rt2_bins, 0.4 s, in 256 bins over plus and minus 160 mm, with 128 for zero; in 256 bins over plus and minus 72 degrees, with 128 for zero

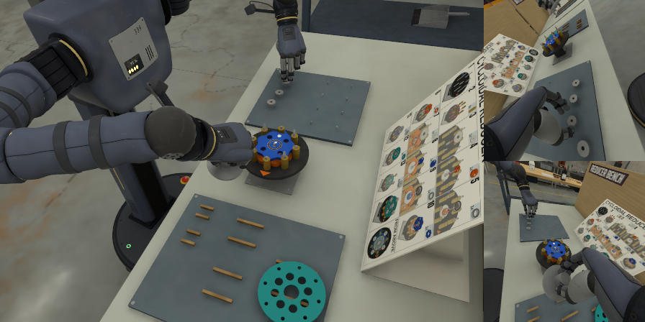R 500 -180 178, -29 16 -94, 51 86 -1, 18, tips 15 30 124, 24 62 125, 5 63 125, -10 42 56, -22 42 51. L 391 294 44, 0 0 -100, -58 82 0, 30, tips 15 -25 124, 24 -69 125, 6 -69 125, -10 -40 66, -21 -39 60. Base. Camera 830 -571 707, -41 55 -73, 85 51 -9

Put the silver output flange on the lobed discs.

0 136 183 129 120 117 114 248 128 128 128 128 128 128 128 128 128 128 128 128 128 128 128 128 128 128 128 128 128 176 128 128 128 128 128 128 128 128 128 128 128 128 128 128 128 128 128 128
